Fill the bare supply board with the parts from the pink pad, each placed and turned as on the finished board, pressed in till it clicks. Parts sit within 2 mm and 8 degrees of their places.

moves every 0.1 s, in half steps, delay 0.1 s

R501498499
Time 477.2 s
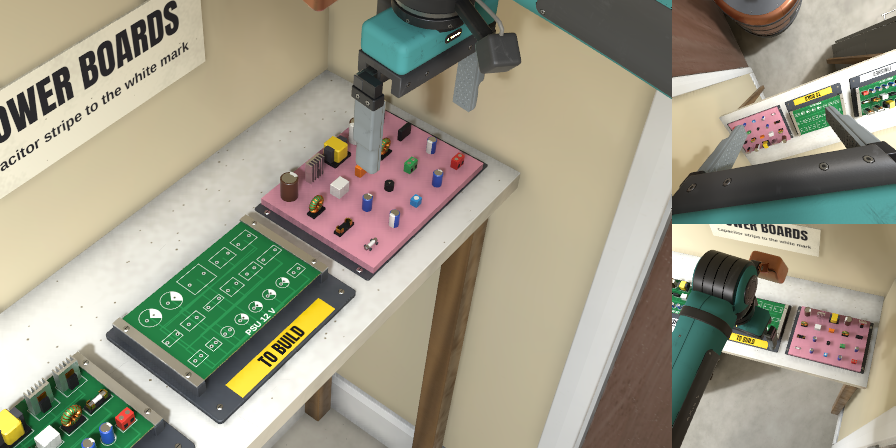C547 R524646413500600500428500431110

R497510506500490500500
R490528516500476500500
R478552534500446500500
R464572553500414500500
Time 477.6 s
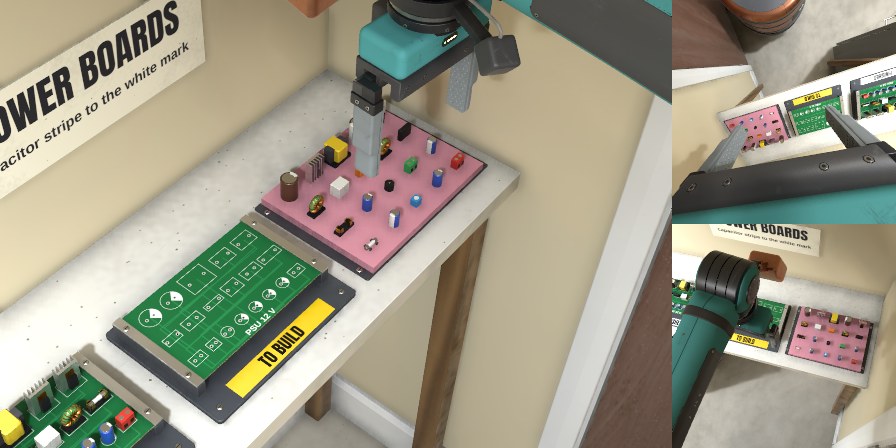C547 R523649415500600500434500425110

R453586569500388500500
R448596576500374500500
R446600577500368500500
R447602577500366502500
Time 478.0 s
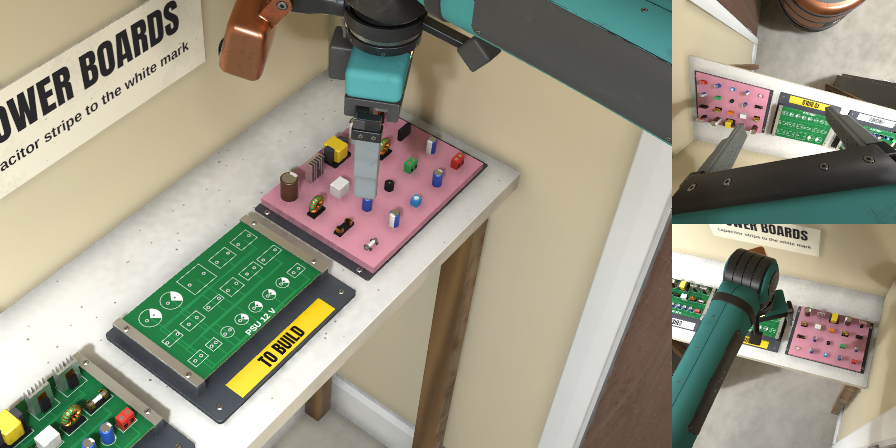C547 R515664426501600500492500400110

R449600573500374502500
R452596569500384502500
R460586559500406500500
R471572545500430500500
